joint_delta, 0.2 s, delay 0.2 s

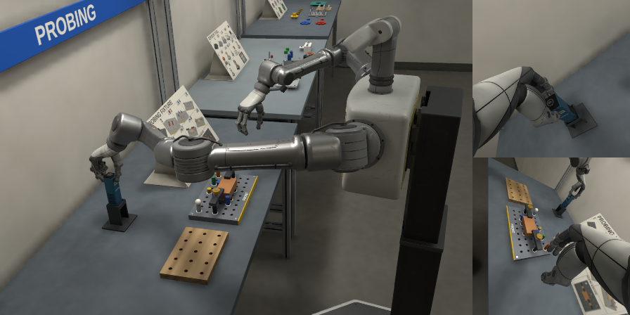R joints 55 81 -56 128 86 -48 4, 557 -248 193, 0 0 -100, 55 84 0, 49, tips 13 18 134, 26 83 136, 7 84 135, -11 44 71. L joints 80 43 -79 66 61 -57 57, 874 237 189, 0 0 -100, -99 -12 0, 31, tips 15 -26 134, 25 -73 135, 7 -73 135, -11 -46 60. Torso joints 741. Base. Camera -111 1297 1000, 38 -79 -48, -91 -41 -5

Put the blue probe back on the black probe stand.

R500500500499500500500499t500501500i500500500m500500500r500500499 L499500500500499501501506t500504500i500496500m500495500r500500500 B500500500
